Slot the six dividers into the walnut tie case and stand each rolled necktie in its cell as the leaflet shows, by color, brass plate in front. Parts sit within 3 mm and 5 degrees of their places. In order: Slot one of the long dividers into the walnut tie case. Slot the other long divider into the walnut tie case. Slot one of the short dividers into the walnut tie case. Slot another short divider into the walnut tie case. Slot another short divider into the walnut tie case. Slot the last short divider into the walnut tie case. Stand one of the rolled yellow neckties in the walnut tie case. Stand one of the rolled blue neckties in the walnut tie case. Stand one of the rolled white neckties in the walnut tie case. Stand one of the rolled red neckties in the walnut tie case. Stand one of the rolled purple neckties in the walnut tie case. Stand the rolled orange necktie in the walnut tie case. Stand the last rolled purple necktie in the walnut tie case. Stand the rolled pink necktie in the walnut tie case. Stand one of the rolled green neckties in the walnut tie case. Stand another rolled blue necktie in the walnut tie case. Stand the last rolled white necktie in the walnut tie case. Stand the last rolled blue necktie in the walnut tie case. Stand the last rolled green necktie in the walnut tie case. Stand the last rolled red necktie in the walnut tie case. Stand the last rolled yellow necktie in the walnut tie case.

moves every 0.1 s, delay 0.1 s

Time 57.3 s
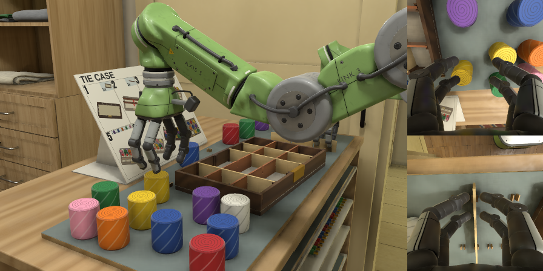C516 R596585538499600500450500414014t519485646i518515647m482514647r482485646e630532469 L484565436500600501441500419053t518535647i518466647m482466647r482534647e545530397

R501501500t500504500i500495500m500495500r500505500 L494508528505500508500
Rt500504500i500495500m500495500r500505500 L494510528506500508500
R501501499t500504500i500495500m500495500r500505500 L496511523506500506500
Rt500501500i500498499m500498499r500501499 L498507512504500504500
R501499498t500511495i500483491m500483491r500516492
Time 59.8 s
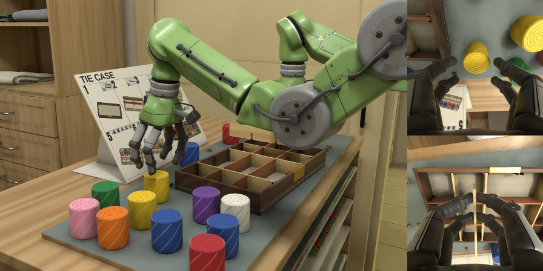C516 R556567485500600501443501418000t519493645i518506646m482506646r482493645e626527458 L480570450487599510441500419057t518536646i518464647m482464647r482536647e547533400

R481505460499501501500e490501495
R486510470499501501500e494504496
R493512483e495507498
R498510493 Le499498500
R500505499
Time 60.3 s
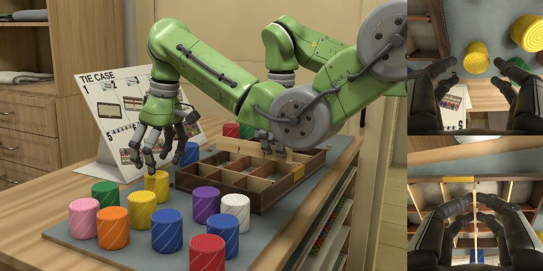C516 R547570467501600500442501419000t519493645i518506646m482506646r482493645e621528456 L480570450487599510441500419057t518536646i518464647m482464647r482536647e547534400

hold
hold
hold
R500501500500501502500 L500501499
R500503500501501503500 L499504499500499500500
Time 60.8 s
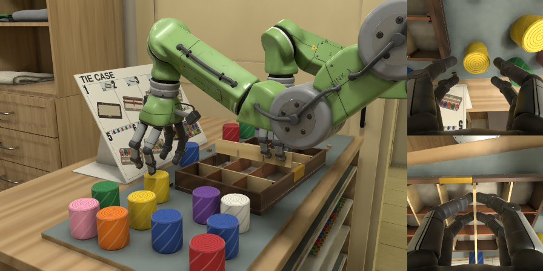C516 R547572466500600500442500419000t519493645i518506646m482506646r482493645e621528456 L480570450487599510441500419057t518536646i518464647m482464647r482536647e547533400

R500504500 L498511499
R500503500501500502500 L499517500
R500503500 L500517500
R501504499 L501512499
R502503499 L501506499
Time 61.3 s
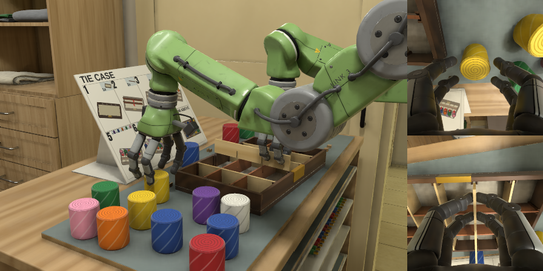C516 R546574467496600501441499419000t519493645i518506646m482506646r482493645e623531456 L479577450488599509442500419057t518536646i518464647m482464647r482536647e547534399

R502503499
R502504499
R501505499
R501508499499500499500
R501511500
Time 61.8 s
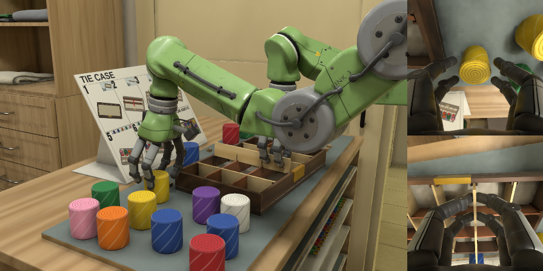C516 R547576467496600501441499419000t519493645i518506646m482506646r482493645e623532456 L479578450487599509442500419057t518536646i518464647m482464647r482536647e548534399

R501512500499500499500
R501511499499500499500
R501509499499500499500
R501508500
R501506500
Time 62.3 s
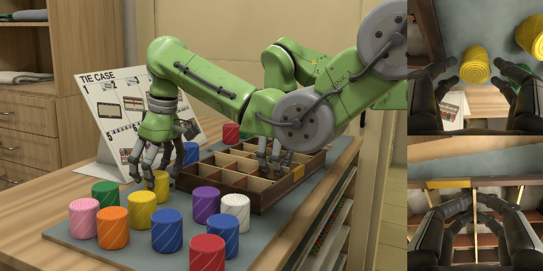C516 R546581467499600499441499419000t519493645i518506646m482506646r482493645e623534456 L479578450487599510442500419057t518536646i518464647m482464647r482536647e548535399

R501504499
hold
hold
hold
Rt500514493i500479489m500479489r500521489 Lt500495500i500505500m500505500r500495500
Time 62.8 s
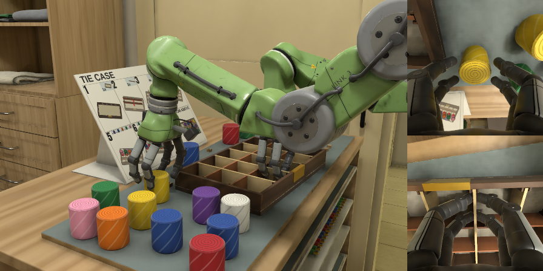C516 R546584467499600499441498419000t519493645i518506646m482506646r482493645e623534456 L479578450487599510442500419057t518536646i518464647m482464647r482536647e548535399

R501499499t500499500i500499500m500499500r500501500 L501500500
R501498499i500501500m500501500r500499500 Lt500495500i500505500m500505500r500495500
Rt500499500i500501500m500501500r500499500 L501501499t500495500i500505500m500505500r500495500
R501499500t500499499i500501499m500501499r500499499 Lt500495500i500505500m500505500r500495500
R501498500t500498499i500502499m500502499r500498499 L501501499t500495500i500505500m500505500r500495500
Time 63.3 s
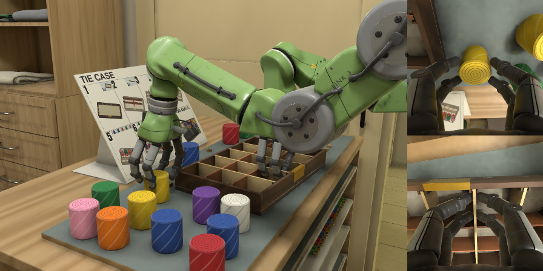C516 R546583467499600499441498419003t519490646i518509646m482509647r482490646e623534456 L479579450487599509442500419044t518529647i518470647m482470647r482530647e548535399

Rt500491500i500510500m500510500r500491500 Lt500495500i500505500m500501500r500495500
R501498499t500485501i500516500m500516500r500485500 L501499499t500501500i500501500r500495500
R501494499t500482501i500519501m500519501r500482501 L501494499t500493498i500509497m500510497r500491497
R501486500t500484501i500517501m500517501r500483501 L501486500t500482493i500527490m500528490r500475490
R502473503m500511500 L501473500t500472489i500539483m500539483r500463483
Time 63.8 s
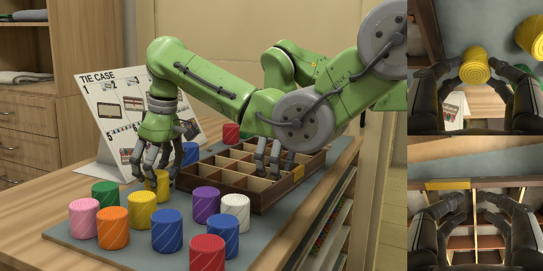C516 R547581467499600499441498419037t519473646i518525646m482526646r482475646e623534456 L479578450487599510442500419038t519527646i518472646m482472646r482526647e548535399

R505463508i500506500m500506500 L502464501t500478492i500531488m500532488r500470488
R512462519 L506466505t500477492i500532487m500533487r500469487
R518469530 L511474511t499474490i500536484m500536484r500465484
R523481541 L521486521t499471488i500540481m500540481r500461481
R527492548 L530494531t499477492i500532487m500532487r500468487
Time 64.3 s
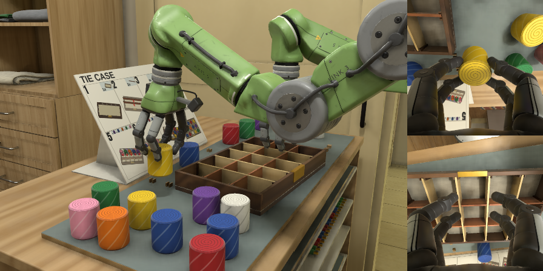C516 R551565476498600499441498419052t519466647i518534647m482534647r482466647e624526457 L482564453487599510442500419035t519525646i518474646m482474646r482525646e546531402

R529499551 L537499538t499479492i500530488m500530488r500471488
R529500551501500499500 L539499541
R530500551 L540499542
R530500550 L539499541
R531500549501500499500 L539498541t500477492i500532487m500532487r500469487
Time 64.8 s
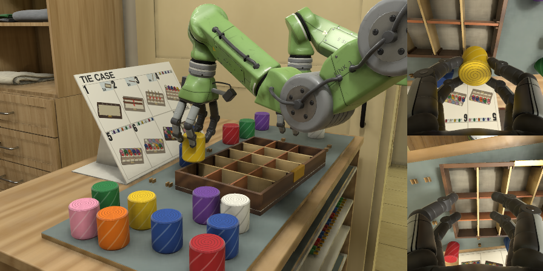C516 R566564503498600499441498419052t519466647i518534647m482534647r482466647e627523461 L501563474487599509442500419036t519526646i518474646m482474646r482525646e553530411

R531500548 L540499540t500478492i500531488m500531488r500470488
R531500548 L540499541t500477492i500532487m500532487r500469487
R532500548e497493518 L540499541t499474490i500536484m500536484r500465484
R532499548e497491520 L540498541t499472488i500540481m500540481r500461481
R531499546502500499500 L540498540t499470486i500541479m500541479r500460479
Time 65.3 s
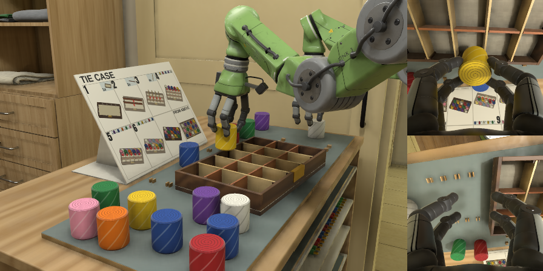C516 R581564528499600498441498419052t519466647i518534647m482534647r482466647e627521468 L521563496487599509442500419035t519525646i518474646m482474646r482525646e561525423

R527500539 L539498540t499470487
R522501530 L538498539501501500500
R514501518 L536499536
R507499508 L532499532
R502499501 L522500522
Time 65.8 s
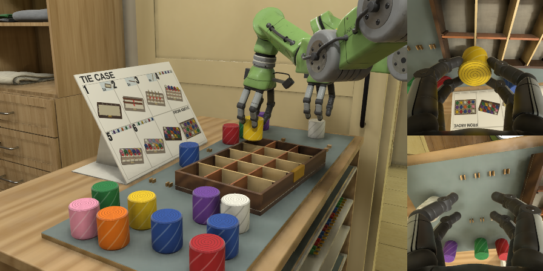C516 R592565545499600499441499419052t519466647i518534647m482534647r482466647e626519477 L540563517487599509441499419035t519525646i518474646m482474646r482525646e569514437

L513502511
L505502503
Lt499473489i501538482m501538482r501463483
Lt499479492i501530488m501530488r501471488
L500499498i501530488m501530488
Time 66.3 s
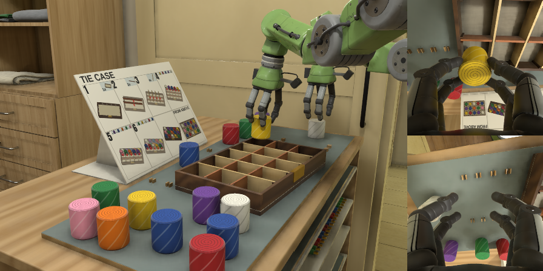C516 R592565545500600500441500419052t519466647i518534647m482534647r482466647e626519477 L545564523487599509441500419035t519525646i518474646m482474646r482525646e571507441

Li501530488m501530488
Li501530488
L500499497
L499499496
hold
hold
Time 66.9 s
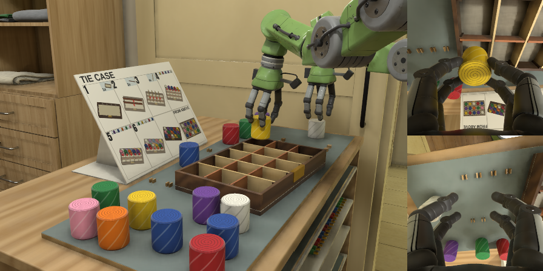C516 R592565545500600500441500419052t519466647i518534647m482534647r482466647e626519477 L545564522487599510441500419036t519525646i518474646m482474646r482525646e571508441

hold
L500502498
L500507498
L500515498
L500521499
L500522498t499477492i501532487m501532487r501469488
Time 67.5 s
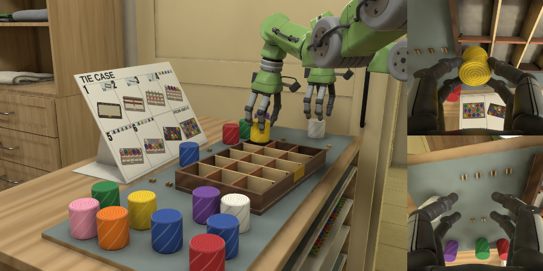C516 R592565545500600500441500419052t519466647i518534647m482534647r482466647e626519477 L545568522487599509441500419036t519525646i518474646m482474646r482525646e571508441

L500518498t499475490i501536484m501536484r501465485
L500511498t499472488i501540481m501540481r501462482
L500506498t499470486i501541479m501541479r501460479
Lt499473488i501538482m501538482r501463482
L501499498t499479492i501530488m501530488r501471488
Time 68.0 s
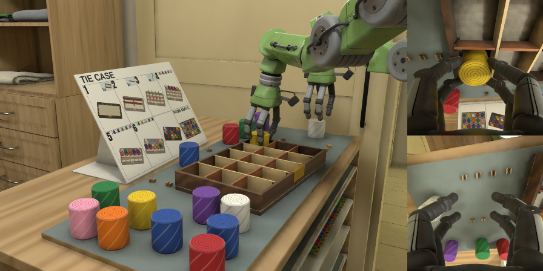C516 R592565545500600500441500419052t519466647i518534647m482534647r482466647e626519477 L544576522487599509441500419035t519525646i518474646m482474646r482525646e571507441

Li501530488m501530488r501471489
Li501530488m501530488r501471489
Rt500498500i500503500m500503500r500497500 Lt500484495i501524492m501524492r501478492
Lt500494498i500508498m500508498r500492498
Rt500498500 Lt500501500i500499500m500499500r500501500
Ri500501500 Li500499500m500499500
Lt500501500i500499500m500499500r500501500
Lt500502500i500498500m500498500r500501500
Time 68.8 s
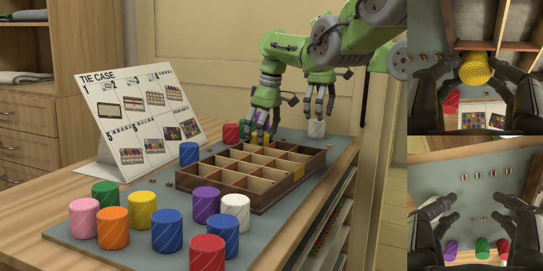C516 R592565545500600500441500419057t519464647i518536647m482536647r482464647e626519477 L544576523487599510441500419040t519528646i518472646m482472646r482527646e571507441

Lt500504500i500496500m500497500r500503500
Lm500496500r500503500
Lt500502500i500498500m500498500
Lr500502500
Lr500502500
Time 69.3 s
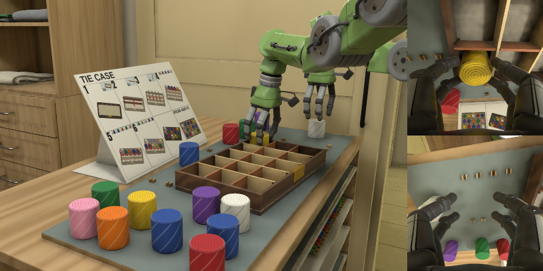C516 R592565545500600500441500419057t519464647i518536647m482536647r482464647e626519477 L544577523487599510441500419047t519531646i518468646m482468646r482531646e571507441

Lt499501500i500499500m500499500
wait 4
L500498498
L500492498
L501485497
L500477494
L499474490
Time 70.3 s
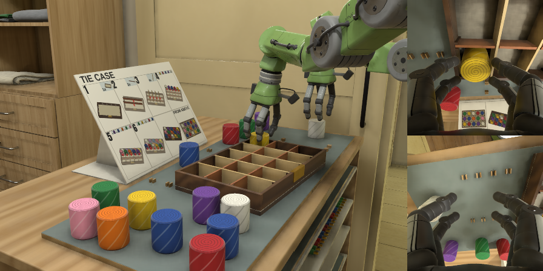C516 R592565545500600500441500419057t519464647i518536647m482536647r482464647e626519477 L544574523487599510441500419049t518532646i518467646m482468646r482532646e571508441

R498499497 L496480478499500499500
R492499495 L495490464
R479499490 L492497451498500498500
R467499485 L491499444498500498500
R456499481 L490500441497499498500
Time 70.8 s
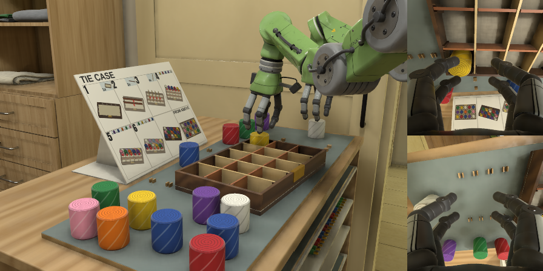C516 R588565543500600500441500419057t519464647i518536647m482536647r482464647e625519477 L542566509489599509441501419049t518532646i518467646m482467646r482532646e571522431

R450500478 L490501442497499498500
R448500477 L490501442497500498500
R448500477 L490501442497500498500
R447500477 L490500443497500498500
R447500477 L490501442497500498500
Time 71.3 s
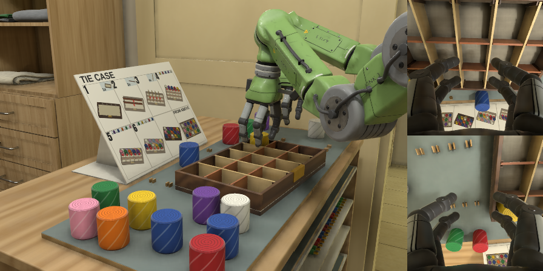C516 R563565533501600500441501419057t519464647i518536647m482536647r482464647e615520478 L538566480492599507441501419049t518532646i518467646m482467646r482532646e571536411

R447500477 L490501442497500497500
R447500477 L491501441497500497500
R447500478 L490500441497500498500
R447500478 L490501441497500498500
R447499478e464486501 L490501442497500498500
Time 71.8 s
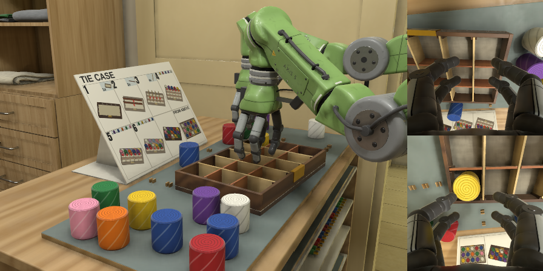C516 R535566521501600500441501419057t519464647i518536647m482536647r482464647e598518480 L533566450496600505441501419049t518532646i518467646m482467646r482532646e575536389

R447500478 L491501442497500498500
R448500478 L491501445497500498500
R449501478 L492503449497500498500
R453501481 L494509462
R460504484 L497515475
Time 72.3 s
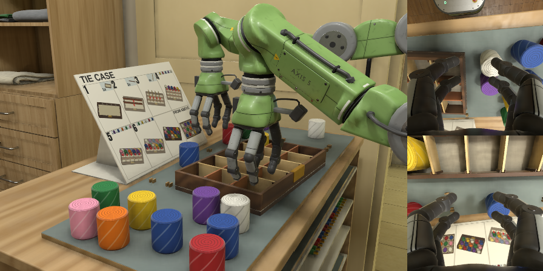C516 R507567510501600500441501419057t519464647i518536647m482536647r482464647e578509479 L529566422500600502441501419049t518532646i518467646m482467646r482532646e583532373

R474509490 L499513488
R486511495 L500507496
R496508499 Le503478497
L502501500499500500500
hold
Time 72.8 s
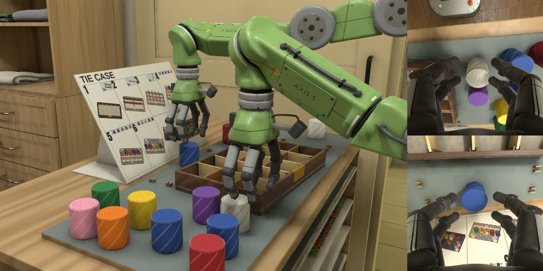C516 R494571505501600500441500419057t519464647i518536647m482536647r482464647e567501479 L527571415500600501441501419049t518532646i518467646m482467646r482532646e585535371

hold
hold
hold
hold
R502499500 L501500501
hold
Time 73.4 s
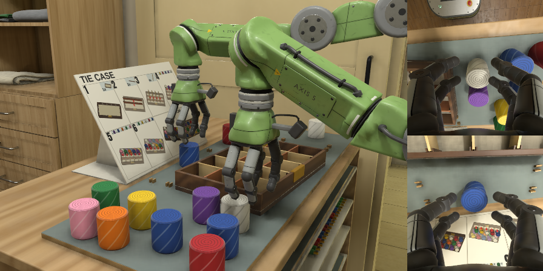C516 R494571505500600500441500419057t519464647i518536647m482536647r482464647e567502479 L527571415500600500441500419049t518532646i518467646m482467646r482532646e585535371

hold
hold
R502503500
R502508500
R503514500
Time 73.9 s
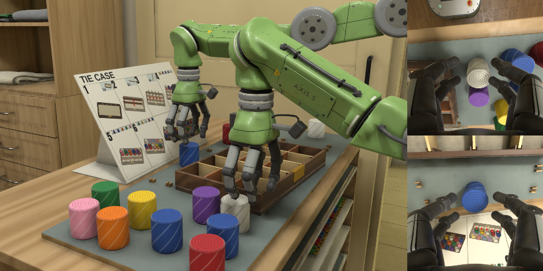C516 R494572505500600500441500419057t519464647i518536647m482536647r482464647e567502479 L528571415500600500441500419049t518532646i518467646m482467646r482532646e585535371

R502517500
R502514500
R502508500
R502503499
R502501499
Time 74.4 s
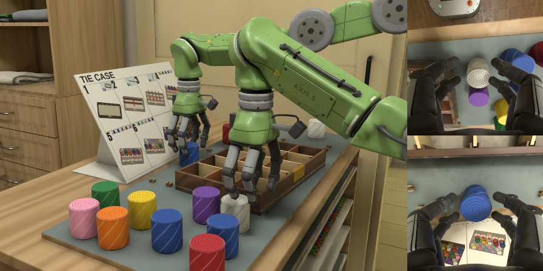C516 R495579505500600500441500419057t519464647i518536647m482536647r482464647e567503479 L527571416500600500441500419049t518532646i518467646m482467646r482532646e585535371

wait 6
R502498499
hold
hold
hold
R502500500t500505500i500495500m500495500r500505500
hold
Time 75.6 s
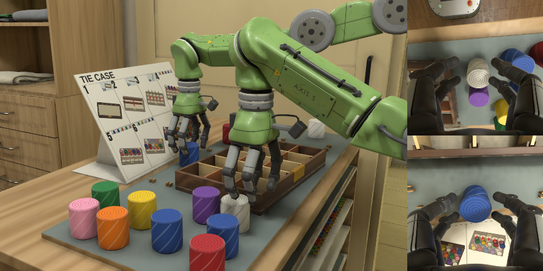C516 R495579505500600500441500419057t519464647i518536647m482536647r482464647e567503479 L528571415500600500441500419049t518532646i518467646m482467646r482532646e585535371

R502500499t500505500i500495500m500495500r500505500
R502500499t500505500i500495500m500495500r500505500
R502501499t500506500i500495500m500495500r500505500
Rt500506500i500495500m500495500r500505500
Rt500506500i500495500m500499500r500506500
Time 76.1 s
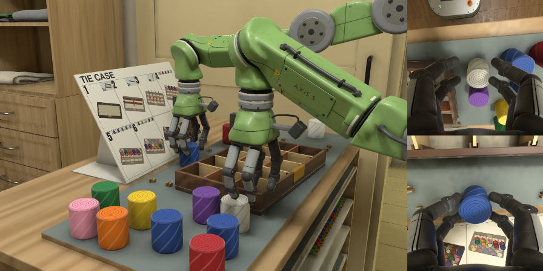C516 R495580505500600500441500419040t519473647i518529647m482529647r482471647e567503479 L528571415500600500441500419049t518532646i518467646m482467646r482532646e585535371

Rt500500499i500495500r500500499
R502494499t500506498i500492498m500491498r500508498
R502486499t500518493i500475491m500473491r500525491
R502473500t500528488i500463482m500461482r500539482
R503464499m500462483
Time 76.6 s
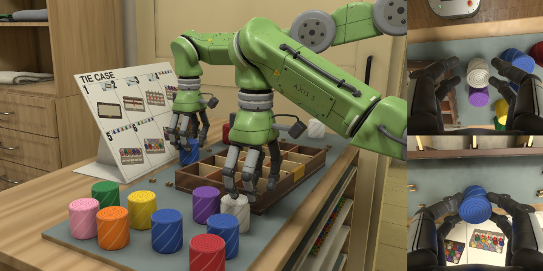C516 R495576505500600500441500419033t519476646i518525646m482527646r482474646e567504479 L527571416500600500441500419049t518532646i518467646m482467646r482532646e585535371

R508466497t499527488i500462481m500460481r500539481
R516475494t499529487i500460479m500458479r500542479
R529487489
R541494484r500541479
R550499481i500459479
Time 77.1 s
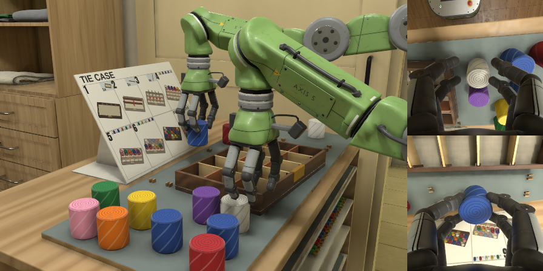C516 R503564502499600500441500419031t519477645i518524646m482527646r482475646e574508476 L527571415500600500441500419049t518532646i518467646m482467646r482532646e585535371

R551499480
R542502484
R530504488
R517504493
hold
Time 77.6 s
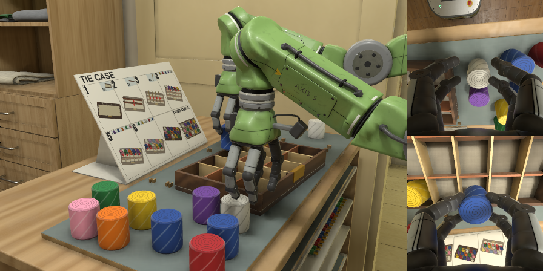C516 R524564494498600501441500419031t519477645i518524646m482527646r482475646e594520469 L528571415500600500441500419049t518532646i518467646m482467646r482532646e585535371

R502501499
hold
hold
hold
R501502500 L500497500500498500500t500504500i500496500m500496500r500504500
